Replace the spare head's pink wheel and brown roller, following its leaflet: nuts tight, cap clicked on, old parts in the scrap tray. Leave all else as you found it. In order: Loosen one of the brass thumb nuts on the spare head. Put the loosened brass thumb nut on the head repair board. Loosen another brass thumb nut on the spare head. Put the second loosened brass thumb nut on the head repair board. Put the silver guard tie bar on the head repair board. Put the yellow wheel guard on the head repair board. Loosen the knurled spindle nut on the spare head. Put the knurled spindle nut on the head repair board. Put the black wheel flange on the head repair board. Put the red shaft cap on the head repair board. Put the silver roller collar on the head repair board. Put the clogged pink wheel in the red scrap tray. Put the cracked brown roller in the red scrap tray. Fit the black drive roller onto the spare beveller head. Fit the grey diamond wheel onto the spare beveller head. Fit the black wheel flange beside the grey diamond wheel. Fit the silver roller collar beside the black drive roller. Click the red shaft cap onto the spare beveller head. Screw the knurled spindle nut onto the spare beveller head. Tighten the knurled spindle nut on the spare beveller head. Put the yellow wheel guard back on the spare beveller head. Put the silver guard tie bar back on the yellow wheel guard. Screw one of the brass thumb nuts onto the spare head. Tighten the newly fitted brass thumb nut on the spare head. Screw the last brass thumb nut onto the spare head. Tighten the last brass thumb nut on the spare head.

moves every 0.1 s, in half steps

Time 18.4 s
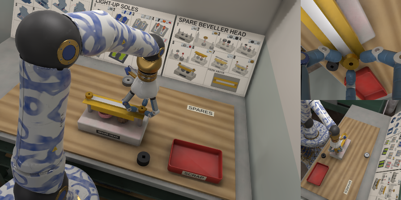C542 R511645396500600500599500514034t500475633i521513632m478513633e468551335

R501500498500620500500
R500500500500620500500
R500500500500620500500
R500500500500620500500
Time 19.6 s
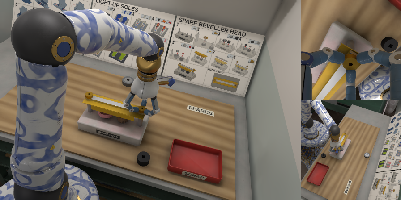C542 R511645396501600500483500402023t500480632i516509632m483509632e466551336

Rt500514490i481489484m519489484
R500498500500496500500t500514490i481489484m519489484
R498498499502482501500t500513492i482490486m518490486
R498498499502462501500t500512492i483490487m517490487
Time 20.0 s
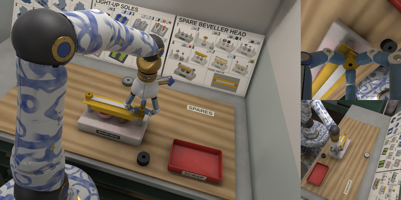C542 R511645396500600500488500401020t500481631i515509631m484509631e466551336

R500498500500430500500t500511493i484491488m516491488
R500498500500402500500
R498498499500386500500t500510493i485492489m515492489
R498498499500380500500t500509494i486492490m513492490
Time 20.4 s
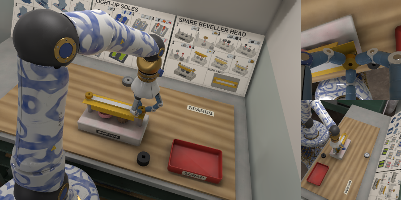C542 R511645396500600500559500419020t500481631i515508631m485509631e466551335

R498498499500380500500i487493491m512493491
R498498499500380500500t500508495
R498498499500380500500i488494492m511493492
R498498499500378500500
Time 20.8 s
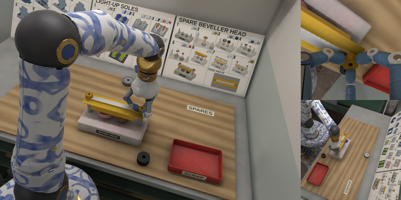C542 R511645396500600500598500483020t500481631i515508631m485509631e467551335

R498498499500378500500i489494492
R500498497500380500500
R500498497500380500500t500507495
R500498497500380500500m510493493
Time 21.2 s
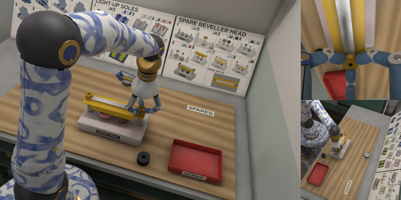C542 R511645396500600500568500573020t500481631i515509631m485509631e468551334

R500498497500380500500
R501498498500378500500
R501498498500380500500
R501498498500380500500
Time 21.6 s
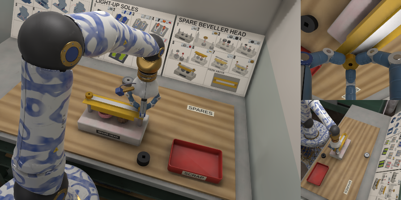C542 R511645396500600500487500599020t500481631i515508631m484509631e469551334

R501498498500380500500
R501498498500380500500
R501498498500378500500
R501498498498380499500
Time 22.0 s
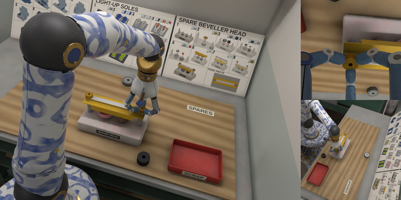C542 R511645396500600500415500553020t500481631i515509631m484509631e470551333

R500498500498380499500
R500498500500380500500
R500498500502382501500
R500498500500388500500t500506497i492495495m508495495
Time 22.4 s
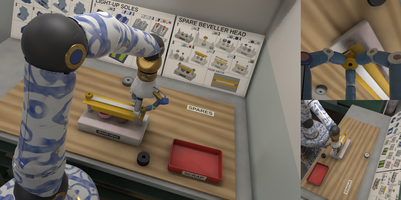C542 R511645396500600500405500470020t500481631i515508631m484508631e471551333

R500498500500414500500t500502499i497498498m503498498
R500498500500446500500t500499500i501500500m500501500
R500498500501490498500t500498500i501501500m499501500
R500498500501530498500t500498500i502501500m499501500
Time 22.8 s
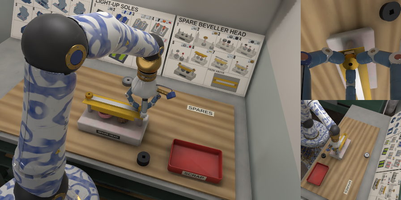C542 R511645396500600500418500443023t500480631i517509632m483509632e471550332

R500498500500570500500t500498500i502501500m498501500
R502500501499598502500t500496500i503502500m496502500
R500500500500614500500t500497500
R500500500500618500500i502502500
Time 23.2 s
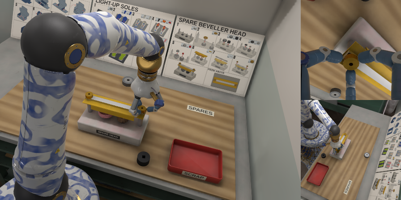C542 R511645396500600500401500514031t500476631i520511632m480511632e470550333

R500500500500620500500i502501500m498501500
R500500500500622500500t500499501i502501501m499501501
R500500500500620500500
R500500500500620500500i501501501
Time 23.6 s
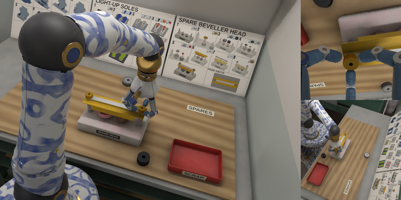C542 R511645396500600500447500585034t500475632i521512632m478512632e470550333

R500500500499622502500
R500500500500620500500
R500500500500620500500
R500500500500620500500
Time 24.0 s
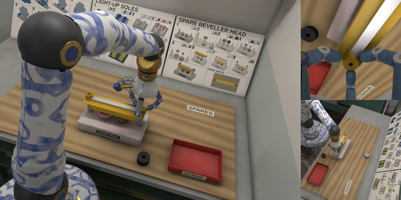C542 R511645396500600500532500595034t500475632i522512633m478512633e469551334

R500500500500620500500
R500500500500620500500
R500500500500622500500
R501500498500622500500
